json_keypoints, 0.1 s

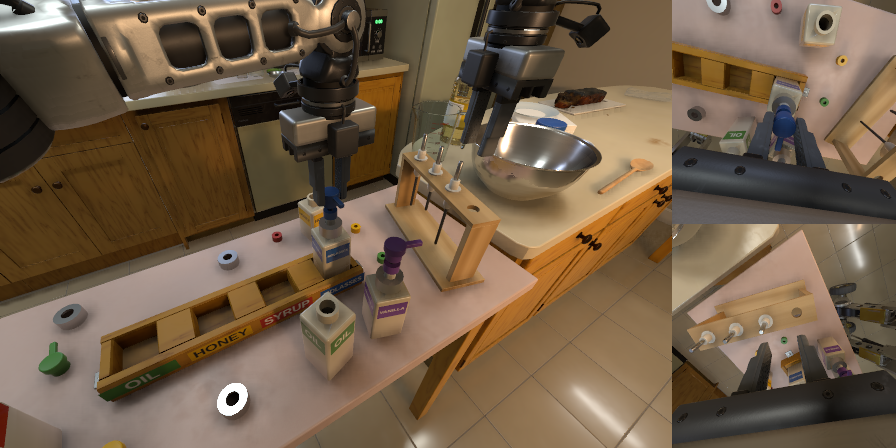R 460 -300 255, 0 0 -100, -100 0 0, 34. L 463 -81 193, 0 0 -100, 31 -95 0, 26. Base. Camera 123 -18 424, 75 -16 -64, -21 -98 0
{"right": {"points": [460.3, -300.7, 374.7, 487.2, -300.3, 254.7, 433.3, -300.3, 254.7]}, "left": {"points": [462.9, -80.8, 313.4, 469.9, -102.5, 193.4, 455.8, -59.1, 193.5]}, "base": [0.0, 0.0, 0.000]}

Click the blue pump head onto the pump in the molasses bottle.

{"right": {"points": [460.1, -300.8, 374.7, 487.1, -300.4, 254.7, 433.2, -300.5, 254.7]}, "left": {"points": [463.0, -80.7, 311.5, 468.4, -97.9, 191.5, 457.3, -63.7, 191.5]}, "base": [-0.2, 0.0, 0.000]}
